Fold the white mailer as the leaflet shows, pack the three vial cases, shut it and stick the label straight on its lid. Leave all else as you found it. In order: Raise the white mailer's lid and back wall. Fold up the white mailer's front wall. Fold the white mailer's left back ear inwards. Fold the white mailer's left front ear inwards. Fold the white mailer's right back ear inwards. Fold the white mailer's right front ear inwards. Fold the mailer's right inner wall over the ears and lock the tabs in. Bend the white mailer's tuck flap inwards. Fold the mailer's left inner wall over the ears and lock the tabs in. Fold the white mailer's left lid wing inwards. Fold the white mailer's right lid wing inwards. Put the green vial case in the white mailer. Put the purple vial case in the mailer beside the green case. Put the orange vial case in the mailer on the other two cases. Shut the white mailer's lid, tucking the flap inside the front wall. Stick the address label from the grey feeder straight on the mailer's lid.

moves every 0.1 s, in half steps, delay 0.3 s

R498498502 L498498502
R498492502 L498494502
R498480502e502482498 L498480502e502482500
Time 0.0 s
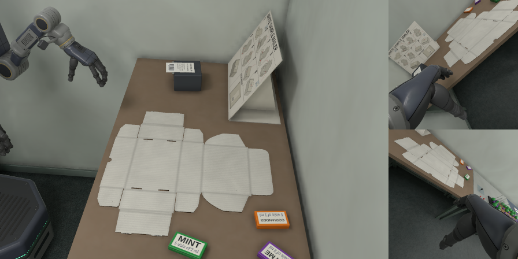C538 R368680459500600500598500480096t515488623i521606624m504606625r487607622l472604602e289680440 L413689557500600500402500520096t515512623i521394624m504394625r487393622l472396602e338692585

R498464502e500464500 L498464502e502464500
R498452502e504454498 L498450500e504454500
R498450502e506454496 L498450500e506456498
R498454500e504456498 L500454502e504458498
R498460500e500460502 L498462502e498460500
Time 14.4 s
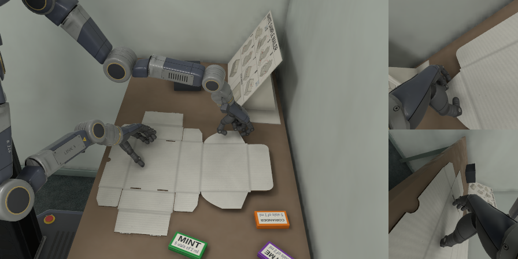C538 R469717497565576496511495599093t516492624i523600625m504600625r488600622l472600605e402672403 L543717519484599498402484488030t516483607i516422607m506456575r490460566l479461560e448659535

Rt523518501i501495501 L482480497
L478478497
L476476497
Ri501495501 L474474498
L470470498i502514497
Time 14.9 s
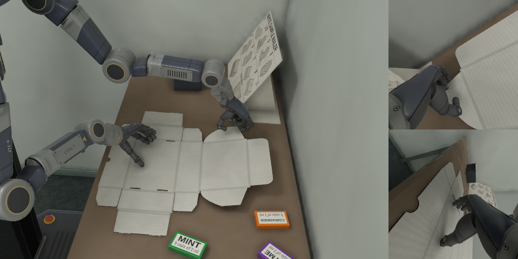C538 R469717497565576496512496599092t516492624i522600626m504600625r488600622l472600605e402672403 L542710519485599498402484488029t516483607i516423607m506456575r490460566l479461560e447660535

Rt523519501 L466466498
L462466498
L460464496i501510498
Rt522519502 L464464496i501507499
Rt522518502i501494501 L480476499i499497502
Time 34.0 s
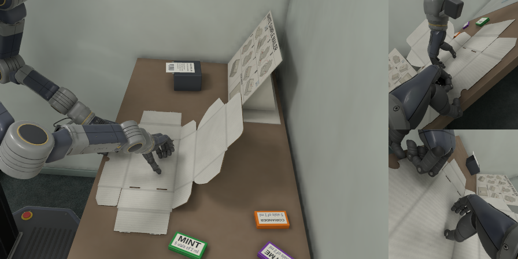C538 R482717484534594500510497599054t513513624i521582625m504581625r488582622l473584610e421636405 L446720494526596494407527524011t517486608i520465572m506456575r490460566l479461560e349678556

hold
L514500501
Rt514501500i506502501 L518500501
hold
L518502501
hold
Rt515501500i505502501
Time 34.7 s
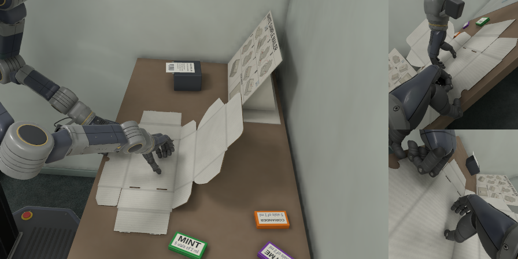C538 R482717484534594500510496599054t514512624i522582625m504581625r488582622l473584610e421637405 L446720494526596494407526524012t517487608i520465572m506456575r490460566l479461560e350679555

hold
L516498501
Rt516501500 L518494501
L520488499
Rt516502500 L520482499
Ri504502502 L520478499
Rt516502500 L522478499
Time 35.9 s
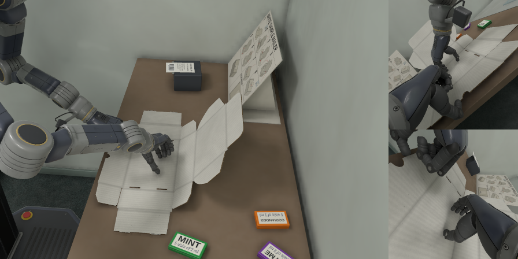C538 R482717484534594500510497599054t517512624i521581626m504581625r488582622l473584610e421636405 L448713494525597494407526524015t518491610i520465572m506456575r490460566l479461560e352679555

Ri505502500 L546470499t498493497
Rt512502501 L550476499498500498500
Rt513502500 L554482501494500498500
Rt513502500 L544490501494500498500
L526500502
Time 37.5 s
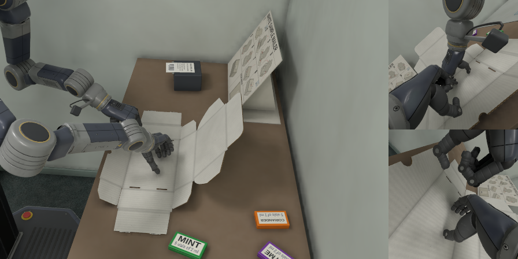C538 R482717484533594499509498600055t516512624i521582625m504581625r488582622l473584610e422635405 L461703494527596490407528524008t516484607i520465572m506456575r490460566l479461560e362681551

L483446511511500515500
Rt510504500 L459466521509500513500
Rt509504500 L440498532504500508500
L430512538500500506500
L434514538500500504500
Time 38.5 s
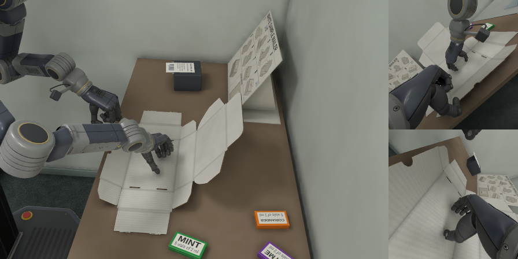C538 R482717484534594499510497600055t515512624i521582625m504581625r488582622l473584610e422636405 L442698503518598495405518525008t516484607i520465572m506456575r490460566l479461560e348678555

R488548499
Ri504501500 L506524508500500500500
Ri504501500 L513562519500500496500
Rt508505500 L517582523498500496500
L515574515498500496500
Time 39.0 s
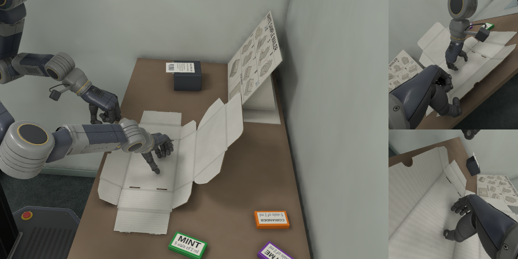C538 R482717484533594500509497599054t515512625i521581626m504581625r488582622l473584610e421636405 L442699504518598496405518525008t516484607i520465572m506456575r490460566l479461560e348678555

Rt508506500 L512562507
Rt508506500i504501500 L512554503
L520540501
L530520500
L532498498
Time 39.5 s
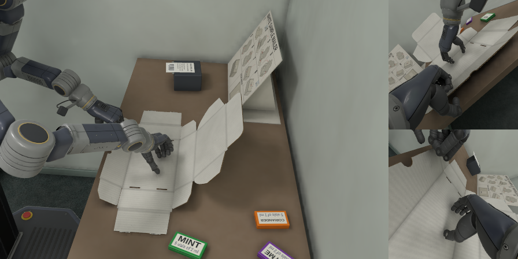C538 R482717484533594499510497599055t515512624i521581626m504581625r488582622l473584610e422635405 L445717507521598495406521525008t516484607i520465572m506456575r490460566l479461560e343676556

L530478498
Rt508506500i505499501 L528466498
L526460498
L532460500
L540464500
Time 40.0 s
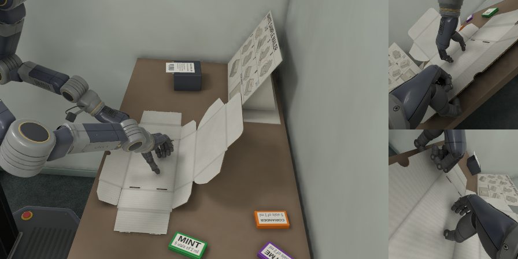C538 R482717484533594499510498599055t515512624i521582625m504581625r488582622l473584610e422635405 L452716507521598495406521525008t516484607i520465572m506456575r490460566l479461560e349679554

L546472499
L552480499
L556486497
Ri504499502 L558496498
L554500501492500498500
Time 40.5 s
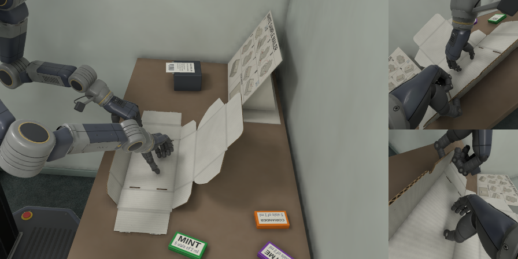C538 R482717484533594499510497599055t515512624i521582625m504581625r488582622l473584610e422635405 L460708506521598495406521525010t517485608i520465572m506456575r490460566l479461560e360681551

Rt507507501 L546502505480500495500
Ri505499501 L541506510473500492500
R488548499 L537514516476498493500
L533518516484498495500
Rt507507500i505499500 L527522512
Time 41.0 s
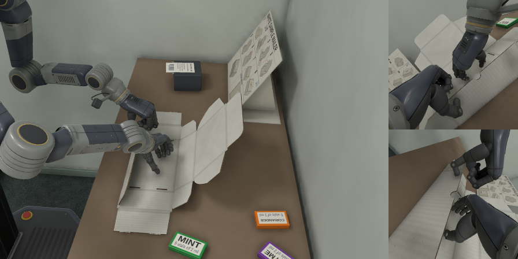C538 R482717484533594500510496599054t515512624i521581626m504581625r488582622l473584610e421636405 L473706506523596486406526523010t517485608i520465572m506456575r490460566l479461560e367682548

L520522507
L516520505
L514520505
hold
hold
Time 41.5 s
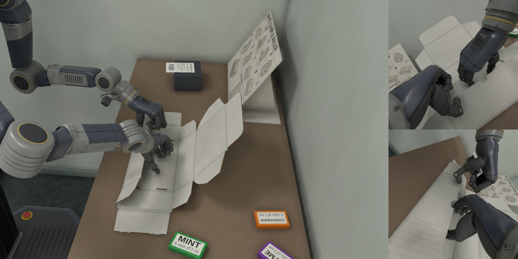C538 R482717484534594499510497599054t515513625i521582626m504581625r488582622l473584610e422635405 L478709508526594476407531519010t519485607i520465572m506456575r490460566l479461560e369682548

Rt507506499i505497500
hold
hold
Rt507506500
Ri505496501
R488548501
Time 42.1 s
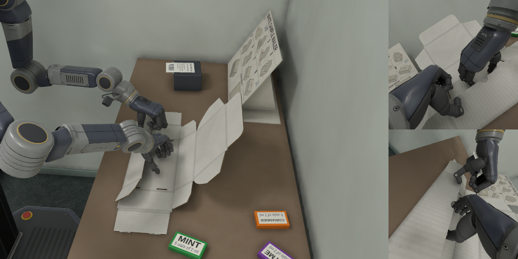C538 R482717484534594500510497599055t514512624i521582625m504581625r488582622l473584610e422636405 L479709508526594476407531519010t520485607i520465572m506456575r490460566l479461560e369682548

hold
R488550499
hold
Rt508507501
Ri505496501
hold
R488550499
hold
Ri505496500
hold
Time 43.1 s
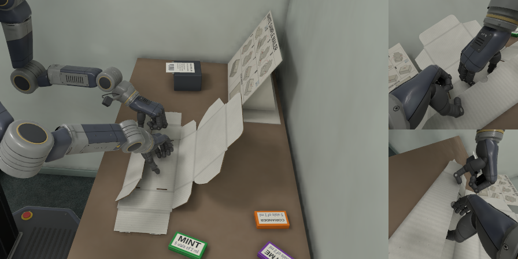C538 R482717484534594499510497599054t514512625i521582626m504581625r488582622l473584610e422636405 L479709508526594476407531519010t520485607i520465572m506456575r490460566l479461560e369682548

Ri505495500
hold
hold
hold
hold
Rt508507500
hold
hold
Ri505494501
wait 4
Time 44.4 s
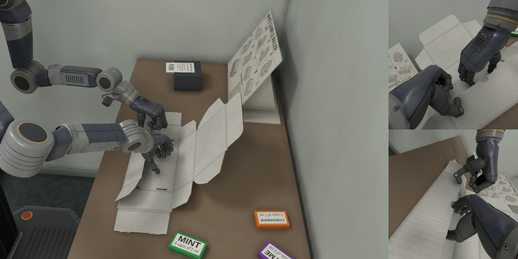C538 R482717484534594499510497599054t514512624i521582625m504581625r488582622l473584610e422636405 L479709508526594476407531519010t520485607i520465572m506456575r490460566l479461560e369682548

hold
Ri505494500
Rt508508500
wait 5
L492500502
L474484504502500500500
L462480502504500500500
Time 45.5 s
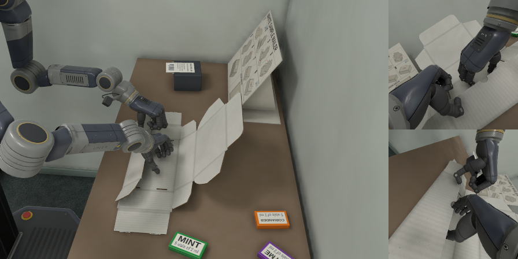C538 R482717484534594499511497599054t514512624i521582625m504581625r488582622l473584610e422636405 L479709508526594476407531519010t520485607i520465572m506456575r490460566l479461560e369682548

L456484503508500500500
L454492501510500499500
L458496501510500499500
Rt507509500 L462502502508500502500
L466508502506502502500
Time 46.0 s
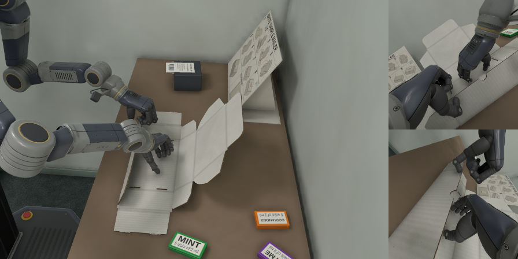C538 R482717484533594499510497599055t515511624i521581625m504581625r488582622l473584610e422635405 L467704509527595482407530521008t516484607i520465572m506456575r490460566l479461560e359681550

L482508501
Rt507510500 L498504500502500500500
hold
hold
hold
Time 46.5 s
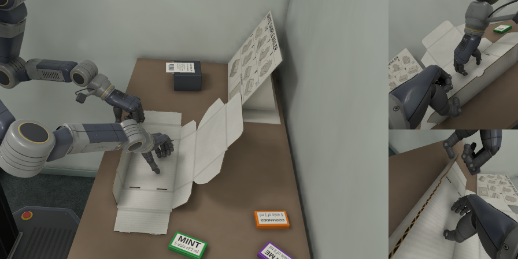C538 R482717484533594499510497599055t515512624i521581625m504581625r488582622l473584610e422635405 L460704509527595486407530523008t516484607i520465572m506456575r490460566l479461560e353680551

Ri504494501
L504504500
Rt507511499
L504504500
hold
Ri504494500
hold
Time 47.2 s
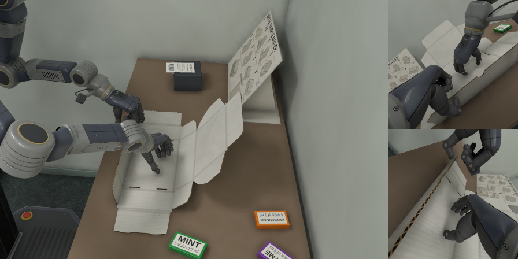C538 R482717484533594500510497599055t515512624i521581626m504581625r488582622l473584610e421636405 L460704509527595487407530523008t516484607i520465572m506456575r490460566l479461560e353680551

R486548499t507509500i504497500m500502500r500502500l500502500 L502488508504500508500
Rt507508500 L499462522513500519500
R494528494 L504452534518500527500
R503494490e506488500 L512462539518500533500
R506474468496496504500t506506500i504496500e497480480 L521474541514502535500
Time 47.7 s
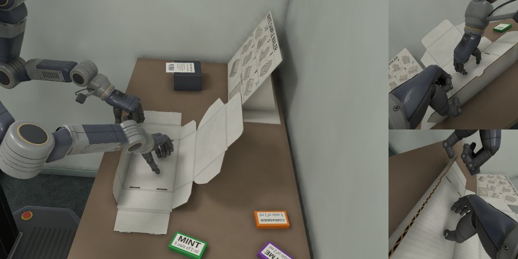C538 R482717484533594500510497599055t515512624i521582625m504582625r488583622l473585610e421636405 L460702510523597489406525523008t516484607i520465572m506456575r490460566l479461560e356680551

R502472434t500498501i500499500e473488456 L525482543510502535500
R489490425t495493501i497503500e461504454 L516488533508500526500
R487514445t494492500i496504500 L503492516505500512500
R490522471
R497514490
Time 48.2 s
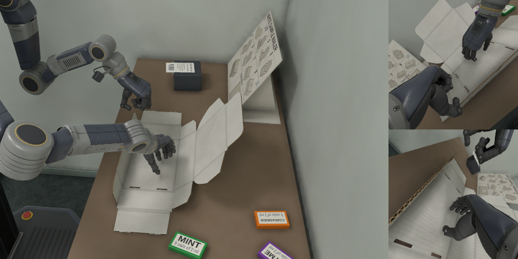C538 R482713472531595498508499600051t520516625i524580626m504583625r488584622l473586610e417633397 L464694522492600502404491525008t516484607i520465572m506456575r490460566l479461560e380681546

hold
hold
R498500500
hold
hold
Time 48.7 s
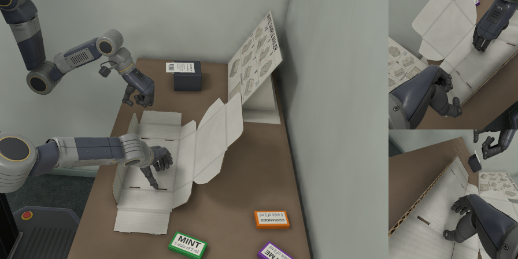C538 R482716468531595498508499600058t515511624i521583626m504583625r488584622l473586610e414636396 L464693523490599503404490525008t516484607i520465572m506456575r490460566l479461560e381681546

R498500500 L496500500
R498502500 L492498500
hold
R498500500
L498500500
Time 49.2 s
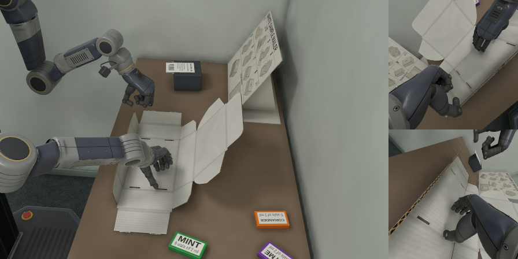C538 R481716468531595498508499600058t515511624i521583626m504583625r488584622l473586610e414636396 L464693523490599503404490525008t516484607i520465572m506456575r490460566l479461560e381681546

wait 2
R498506500
R498510500
R498516500
R498520500
R498526498
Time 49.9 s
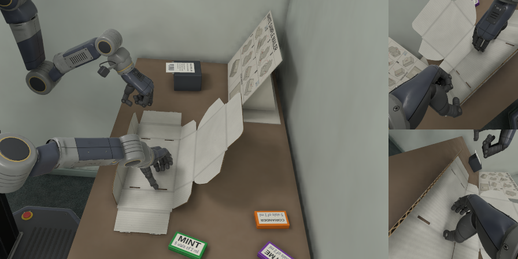C538 R482717468531595499508499600058t515511624i521583625m504583625r488584622l473586610e414637396 L463693522490599503404490525008t516484607i520465572m506456575r490460566l479461560e380681546

R498528498
hold
Ri502502501
hold
Rt502501501i503503501
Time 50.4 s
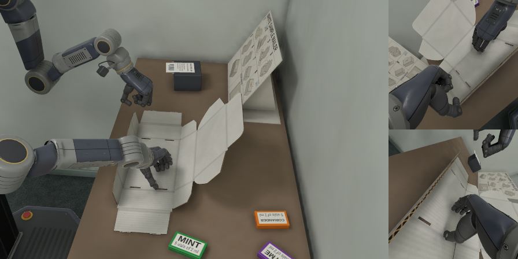C538 R481717468532595500508498600058t514510624i520582625m504583625r488584622l473586610e413638396 L463693522490599503404490525008t516484607i520465572m506456575r490460566l479461560e381681546

Li500500501
Ri503503501 Lt501501504i500501513m500500504r500500501
Rt502501501 Lt502508512i501489539m499499520r500502512l500501504
Rt502501500i503503501 Lt501518516i501456552m498478541r498488541l500499526
Ri503504501 Lt499524512i501438539m498445545r496461554l497476546
Lt498519505i500443514m499446529r497435541l492442540
Rt502502500i503504500 Li499467498m500463509r499451517l492437516
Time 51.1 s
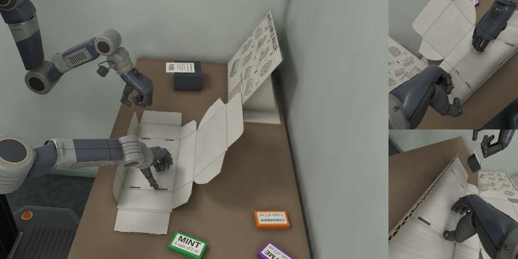C538 R481717468532595499509498600058t515510625i520582625m504583625r488584622l473586610e413638396 L463693523491600503404490525022t518492619i521454611m505454596r490462582l479463567e381681546

Lt499505499m500482500r501474501l496458497
Ri503504500 Li500495498r501488498l500484494
R498530500 Lm500494500
Lt500499500i500501500m500500499r500497499
Ri503504501 L523502517496496500500t500491501i500508500m500510499r500509499l500506503
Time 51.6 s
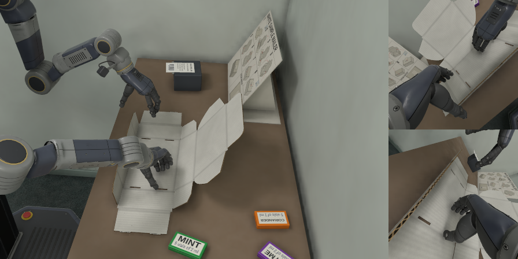C538 R482717468532595499509498600058t515510624i521583625m504583625r488584622l473586610e413638396 L463693522491599503404490525096t515511623i521395625m504397626r487401623l472399604e381681546

L559504541490494497500t500486501i500509500m500512500r500511500l500509504
L582504557486492495500t500485501i500508499m500513500r500511500l500508504
L584504561486490495500t500487500i501509499m500513500r500512500l500506503
R496532500 L584502561486490493500t500497500i501500500m500501500r500507500l500505502
Ri502505501 L584502559486490493500t500486500i500507500m500504500r500507500l500508502
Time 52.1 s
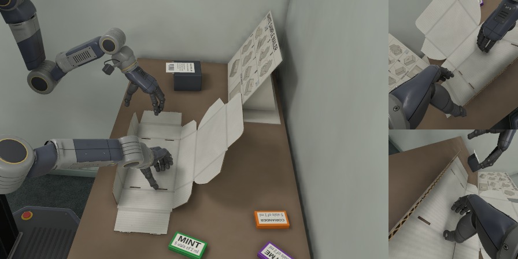C538 R482717468532595499509498600058t515510624i521583625m504583625r488584622l473586610e413638396 L470693528492600498403493523081t515502624i521407626m504404625r488404622l472404606e386680546

R496530498 L583510551486490495500t500496500m500504500r500503500l500502501
L586522537486492495500i500504500m500505500r500503500l500504500
L581538515486496497500t500498500i500502500m500501500l500502500
L572556490486498499500t500501500m500502500l500502500
R496528500i503506501 L548572467490500499500l500500499
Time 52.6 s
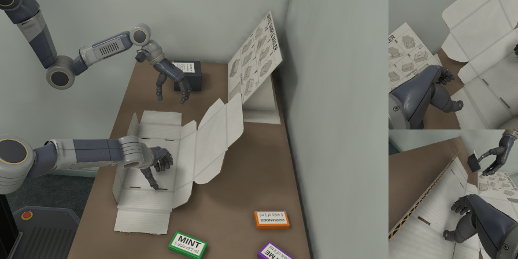C538 R482717468532595500509497600058t515510624i521583625m504583625r488584622l473586610e413638396 L496696543498598482401501514058t515488624i521416625m504415625r488415622l472410609e401674549

L515580453496500498500l499497499
Rt501502501 L498562460
Ri502506500 L495530480
Rt501501501i502506500 L498508496
hold
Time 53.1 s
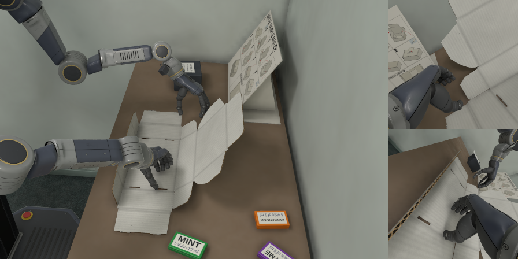C538 R482717468532595500509497600057t515511624i521583626m504583625r488584622l473586610e413639396 L506713536499597474401502513058t515489624i521416625m504417625r488416622l473417611e405672548

R498530500
Rt501501500
Ri502507500 L502502500
L506502500
L506502500
hold
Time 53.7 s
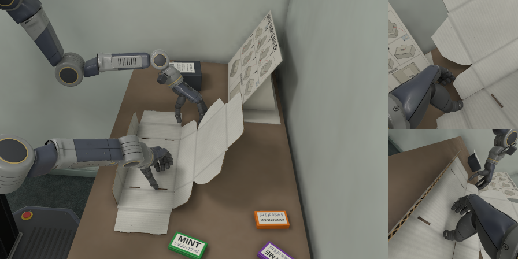C538 R482717468532595499509498600057t515511625i521583626m504583625r488584622l473586610e413638396 L506713535499597475401503513058t515489624i521416625m504417625r488416622l473417611e404673547

hold
Rt501500500 L484496493
L467490488
L461480488506500504500
Rt501501500i502507500 L461470490513502509500
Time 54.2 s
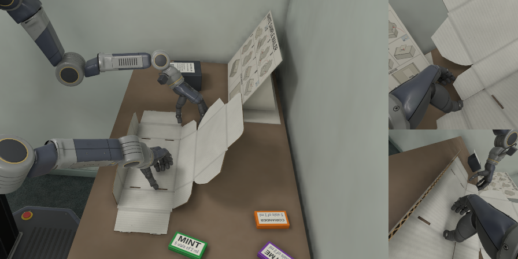C538 R482717468531595499509498600057t515510625i521583625m504583625r488584622l473586610e413638396 L505713535499597475401503513058t515489624i521416625m504417625r488416622l473417611e403673547

L461468484519504515500
Ri503508500 L462470474523504517500
L466474464527502512500i501502500
L469480458527502508500
L473486452518502505500i501502500
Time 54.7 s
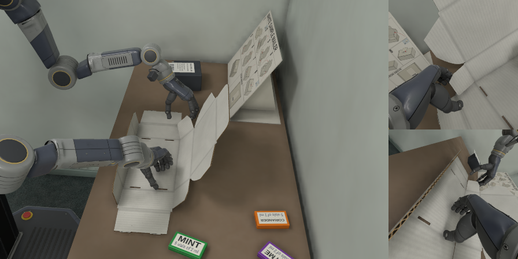C538 R482717468532595499509498600058t515510624i521583625m504583625r488584622l473586610e413638396 L495706532492599486401494514058t515489624i520415625m504417625r488416622l473417611e399675545

L479494449508500500500
L485508449501500490500
Rt501500500i502507501 L491518450497500478500
L497526454496500470500
L503532458496502468500
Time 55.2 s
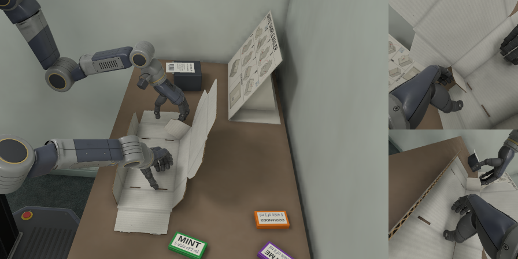C538 R482717468532595499509498600058t515511624i521583625m504583625r488584622l473586610e413638396 L487702520489599502401489513058t515489624i521417625m504417625r488416622l473417611e397676542

L510534465494502472500
L512534473495500476500
R498532500 L515530481497500482500
Rt501500501 L513524485499500488500i500499500
L510512493500500494500
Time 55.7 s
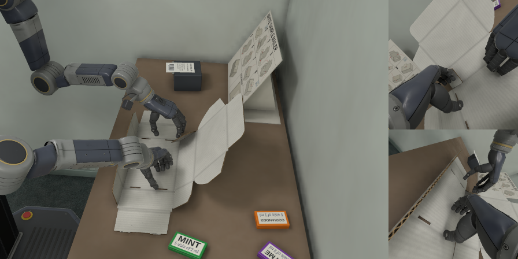C538 R482717468532595500509497600057t515511624i521583625m504583625r488584622l473586610e413639396 L488709508515599498402515513057t515489624i521418625m504417625r488416622l473417611e385680543

hold
Li500498500
R498532500t501499500
hold
hold
